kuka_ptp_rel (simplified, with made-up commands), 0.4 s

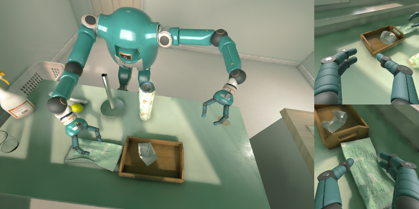R joints 92 24 -14 48 60 -68 42, 772 -28 839, 41 61 -67, 88 -46 12, 60, tips 0 -39 145, 12 38 147, -12 38 147. L joints 31 107 -11 79 -28 42 -147, 609 502 958, 71 -42 -56, -50 -87 1, 45, tips 0 32 145, 12 -31 147, -12 -30 147. Torso joints 358. Camera 990 231 1511, -60 2 -80, -10 99 10

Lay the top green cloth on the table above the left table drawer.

R: PTP_REL {A1 -0.19, A2 -0.15, A3 -0.02, A4 -0.32, A5 0.05, A6 0.23, A7 -0.27}
R: GRIP(60.4)
L: PTP_REL {A1 14.27, A2 14.16, A3 -30.14, A4 4.30, A5 25.78, A6 -5.14, A7 -12.99}
L: GRIP(45.8)
SET_torso({t1 1.9})
